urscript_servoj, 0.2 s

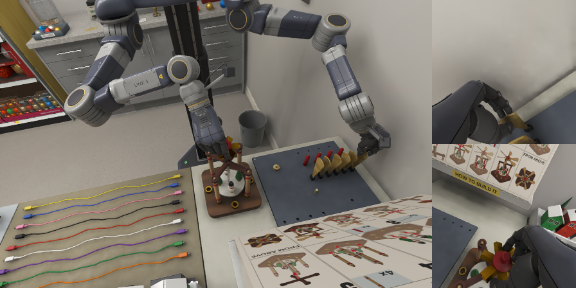R joints 17 76 -76 98 46 -84 83, 502 41 244, -5 28 -96, 100 -4 -6, 34, tips 15 13 124, 15 80 125, 6 44 74, -10 40 66, -22 39 60. L joints 54 80 -101 62 49 -84 106, 539 511 111, 0 0 -100, -1 -100 0, 10, tips 15 -34 124, 24 -59 126, 7 -60 125, -10 -40 67, -21 -40 60. Torso joints 617. Base. Camera 883 -16 708, -65 5 -76, 19 98 -9
servoj([0.3040, 1.3188, -1.3350, 1.7166, 0.8112, -1.4668, 1.4484]) # right
rq_move(166) # right
set_thumb([0.015, 0.013, 0.124]) # right
set_index([0.015, 0.080, 0.125]) # right
set_middle([0.006, 0.044, 0.074]) # right
set_ring([-0.010, 0.040, 0.066]) # right
set_little([-0.022, 0.039, 0.060]) # right
servoj([0.9492, 1.3913, -1.7639, 1.0850, 0.8531, -1.4604, 1.8471]) # left
rq_move(228) # left
set_thumb([0.015, -0.034, 0.124]) # left
set_index([0.024, -0.059, 0.126]) # left
set_middle([0.007, -0.060, 0.125]) # left
set_ring([-0.010, -0.040, 0.067]) # left
set_little([-0.021, -0.040, 0.060]) # left
set_torso([0.617])
set_base([0.000, 0.000, 0.0000])

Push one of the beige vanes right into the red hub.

servoj([0.3047, 1.3177, -1.3363, 1.7172, 0.8100, -1.4656, 1.4484]) # right
rq_move(170) # right
set_thumb([0.015, 0.014, 0.125]) # right
set_index([0.015, 0.079, 0.125]) # right
set_little([-0.021, 0.039, 0.060]) # right
servoj([0.9475, 1.3824, -1.7638, 1.0808, 0.8455, -1.4573, 1.8506]) # left
set_thumb([0.015, -0.034, 0.125]) # left
set_index([0.024, -0.058, 0.125]) # left
set_middle([0.006, -0.059, 0.125]) # left
set_ring([-0.010, -0.040, 0.066]) # left
set_torso([0.618])
set_base([0.000, 0.000, -0.0003])
